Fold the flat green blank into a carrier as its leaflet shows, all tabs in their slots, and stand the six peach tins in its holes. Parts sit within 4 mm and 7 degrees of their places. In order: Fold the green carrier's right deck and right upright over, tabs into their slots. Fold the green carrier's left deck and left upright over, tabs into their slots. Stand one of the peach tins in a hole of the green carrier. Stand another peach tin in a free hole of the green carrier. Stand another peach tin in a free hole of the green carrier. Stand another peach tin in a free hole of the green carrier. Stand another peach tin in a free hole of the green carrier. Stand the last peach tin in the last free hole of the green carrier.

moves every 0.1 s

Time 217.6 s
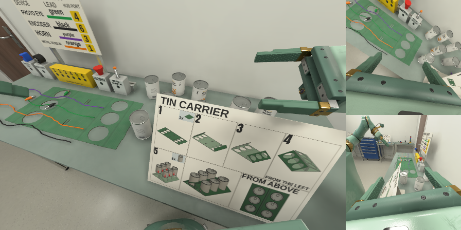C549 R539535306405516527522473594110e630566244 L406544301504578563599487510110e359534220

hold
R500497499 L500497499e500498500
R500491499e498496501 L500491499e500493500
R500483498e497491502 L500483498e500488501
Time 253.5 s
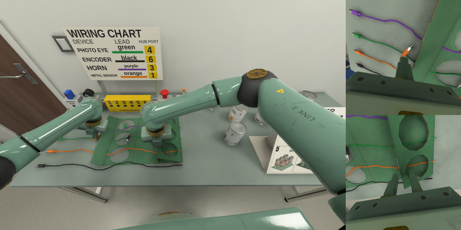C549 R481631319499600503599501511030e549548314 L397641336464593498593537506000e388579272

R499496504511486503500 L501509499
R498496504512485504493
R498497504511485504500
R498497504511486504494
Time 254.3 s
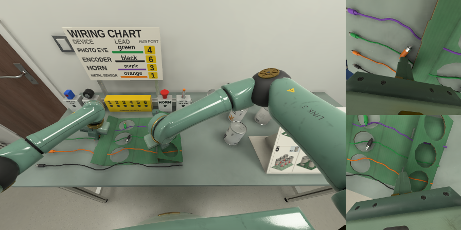C549 R479628323479592533585501553000e557549315 L397644336462593498592538505000e389580272

R499499501511488509500
R499499500510488510500
R499500499510488510500 L500500500
R500501498510488510500
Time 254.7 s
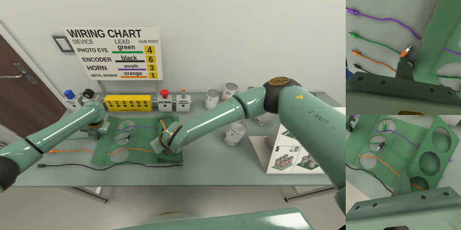C549 R479628323460582541573502568000e566554313 L397644336462593498592538505000e389580272

R500500498511487511500
R499500498510488511500
R499502498509490509500
R499505499507492507500
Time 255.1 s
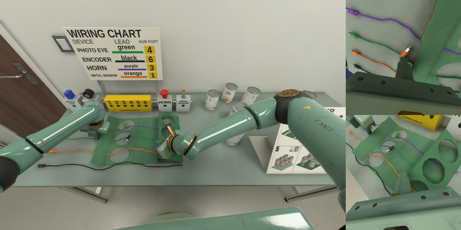C549 R479629322441568544560501580000e576561310 L397644336462593498592538505000e389580272

R500509499504495504500
R500511499
R500507500
hold
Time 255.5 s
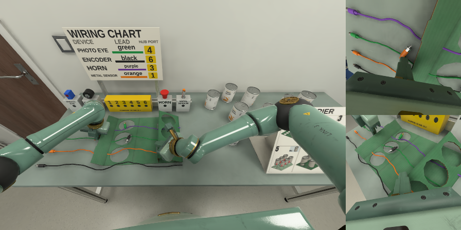C549 R478631322436564544556499583000e578565308 L397644336462593498592538505000e389580273

hold
hold
hold
R501508500 L508495500500500498500
R501509500 L516491501500500494500
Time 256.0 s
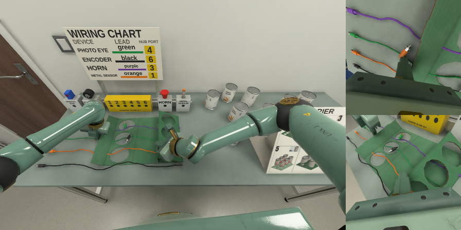C549 R478631323436563544556499583000e578565308 L397644336463593498593537505000e389580273

L518489502500500489500
L518489502501500484500
L519486502501500481500
L519482501501500480514
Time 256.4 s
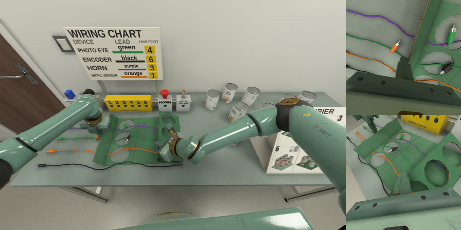C549 R478631323436563544556499583000e579566308 L406638337485599499599515506000e386578271

L519475501501500482510
L521471501501500484511
R502508500 L523470502501500487500
L526472502500500489521
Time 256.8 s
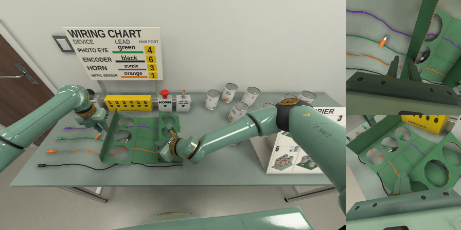C549 R478631323436563544556499583000e579566308 L415626337509600501599491506024e383574270

L531477503500500491500
L535483503500501493509
L536489503500500496500
L537494502500500498506
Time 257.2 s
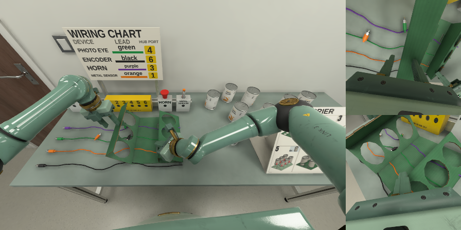C549 R478631323436563544556499583000e579566308 L429618338519598501598481506047e385573274

L537498503
L537503503500500501500e520507515
L536506503500500504500e523508516
L534509503500500505500
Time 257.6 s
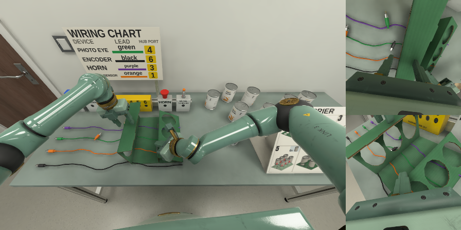C549 R478631323436563544556499583000e579566308 L443617339519598501598481505052e393575281

L531511503499500506500
L527512502499500506486
L521510502500500506500
L515508502500500505500
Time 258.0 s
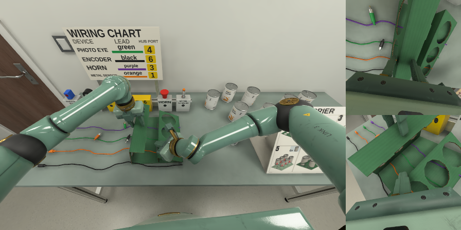C549 R478631323436563544556499583000e578566308 L457621339511599501599489505039e403575287

L508506502
L502504501
L499503501
hold
hold
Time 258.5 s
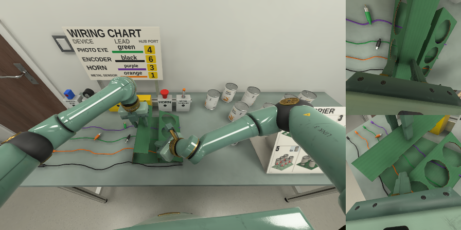C549 R478631322436563544556499583000e578566308 L460622340509600501599491505039e405575288

L505506501500500503500
L512511501500500506489
L515514501500500507500
L516516502500500506484
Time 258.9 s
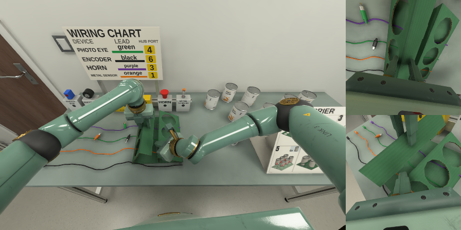C549 R478631322436563544556499583000e578566308 L464625340504600501600496505029e410576290

L515518501500500504500
L512518501500500503494
L509516501
L507512501500499501490
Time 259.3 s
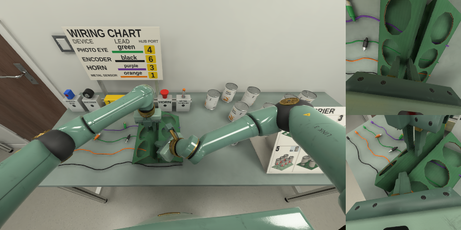C549 R478631322436563544556499583000e578565308 L470631340500600500600500504019e418578291

L503508501500499501490
R502507500 L501503500500500501493
L502504501500499503493
L503507501500499504493
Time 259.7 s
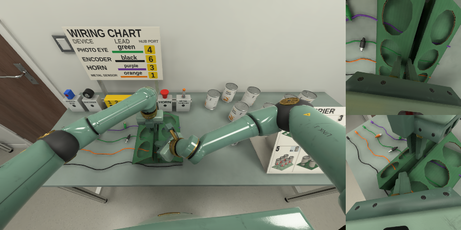C549 R478631322436563544556499583000e579565308 L471633340497600500600503504014e420579291

L504509501500499504500
L504510501500499503500
L504510501
L503509501
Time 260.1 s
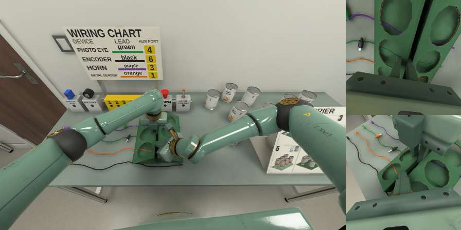C549 R478631322436563544556499583000e578565308 L473637340492600500600508504014e425579292

hold
hold
L501506500
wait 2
R503501501498501499500
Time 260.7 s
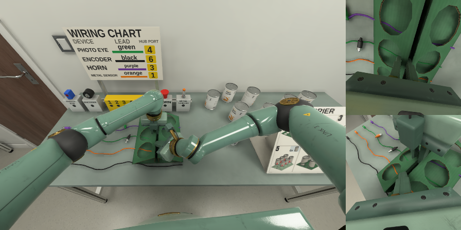C549 R478631323436563544556499583000e579565308 L473637340492600500600508504014e425579292

R504496501 L501505500
R501492501
R496491501
R491496500
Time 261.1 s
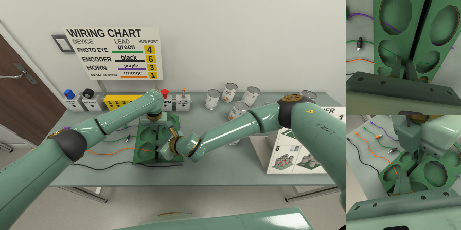C549 R478628323437564544557500582000e578563309 L473637340492600500600508504014e425579292

R489501500
R492506500
R497509500
R499509500
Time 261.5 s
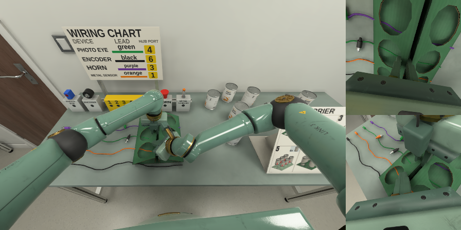C549 R475630322437564544557500582000e575565309 L474637340492600500600508504014e425579292

R500508500 L499504500500499500515
R501508500 L498503500500499500507
L498502500500499499500
R501508500 L497500500
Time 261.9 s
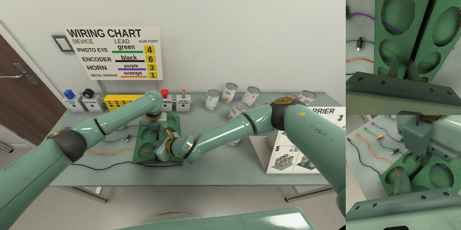C549 R475630322436563544556500583000e575566309 L473637340493600500600507505022e424580292

L497499500
L497493500
L498487500
L500482501
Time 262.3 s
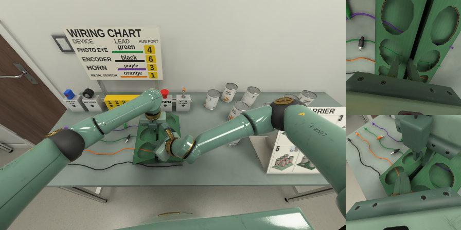C549 R474630322436563544556500583000e575566309 L473634340493600500600507505021e423579292

L500481501
L501483501
L500491500500500499500
L495497498500500493500
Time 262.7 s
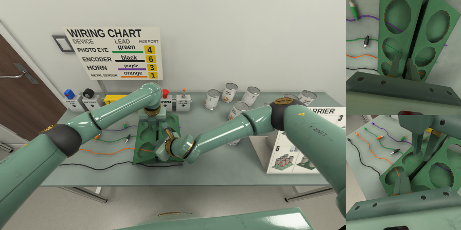C549 R474630323436563544556500583000e575566309 L473628340493600500600507505021e422575294

L489502495500500486494
L485505493501500482500
L484505493501500481494
L486505493501500481500
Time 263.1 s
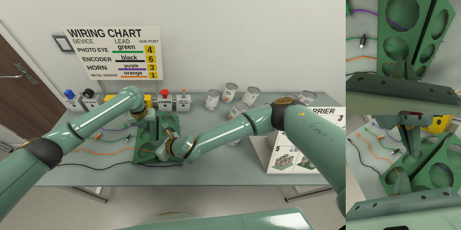C549 R475630323436563544556500583000e575566309 L467629337518598501598482505008e408582285

L486505491501500481492
L489504483500500481500e475518466
L492504475500500481500
L494504470501500481500
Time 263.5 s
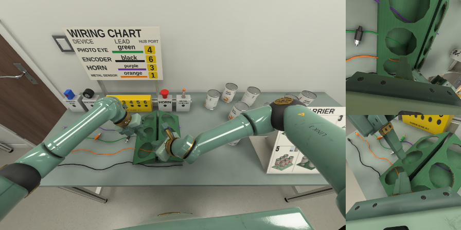C549 R474630323436563544556500583000e575566309 L462631329545589502589454505000e396589270

L496506469501500481500
L503512475501500483500
L511519483500500485500
L518523491500500490500
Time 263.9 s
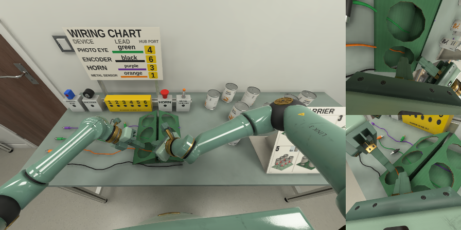C549 R475630323436563544556500583000e575566309 L464636319567574504574433504000e391596254

L520522497500500495500
L518517500
L513512501
L507507500500500500500
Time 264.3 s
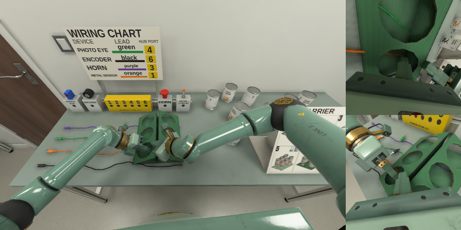C549 R474630323436563544556500583000e575566309 L471644318570571504571430504000e397601253

hold
hold
L500500501
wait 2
L504501501
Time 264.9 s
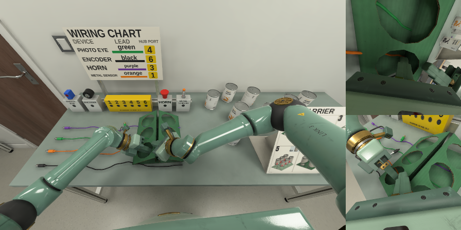C549 R474630323436563544556500583000e575566309 L472645318570571504571430504000e398601253

R503507500 L507501501
L507501501
L505500500
L504500500
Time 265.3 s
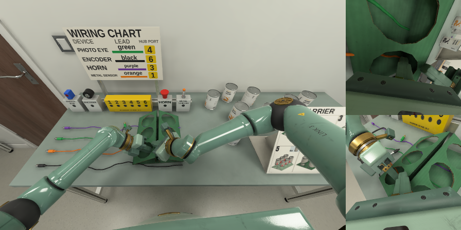C549 R475630323436563544556500583000e575566309 L474645318570571504571430504000e399602254

L504500501
L505500501
L506500501
L505501501
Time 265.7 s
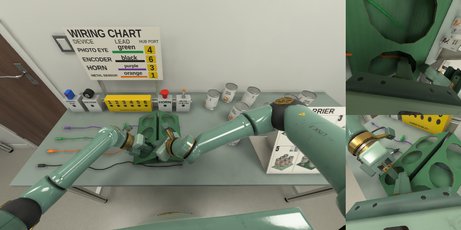C549 R475630323436563544557499582000e575566309 L475644318570571504571430504000e400602255

L504502500
R501508500 L501502500
R501510500 L497502500
R501511500 L492501499
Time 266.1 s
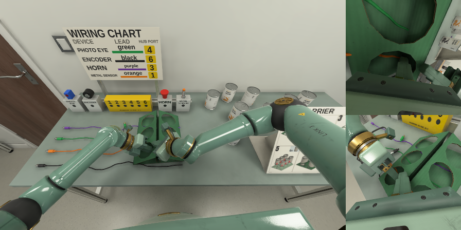C549 R475630323436563544557499582000e575566309 L475645318570571504571430504000e399602254

L489500500
L491499501
hold
L499500501
